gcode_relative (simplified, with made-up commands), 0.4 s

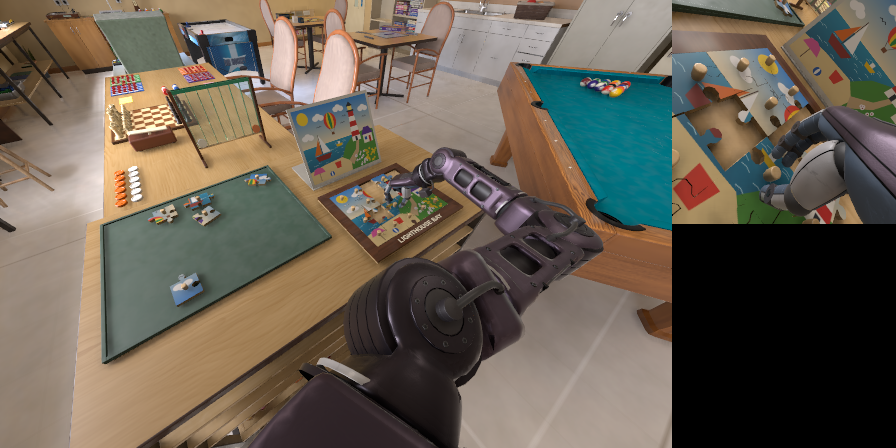R 187 -614 34, 0 -2 -100, 99 -17 0, 26, tips 13 20 105, 20 58 106, 6 59 106, -9 34 53, -18 33 47. Base. Head -60 48. Camera 88 -72 509, 34 -58 -74, -87 -50 0

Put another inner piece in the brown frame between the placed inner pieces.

G91 G1 X-0.5 Y-0.7 Z24.1 A0.0 B0.0 C0.0 S31.8
M100 (ring) 0.1 -0.1 2.1
M100 (little) -0.3 0.0 1.1
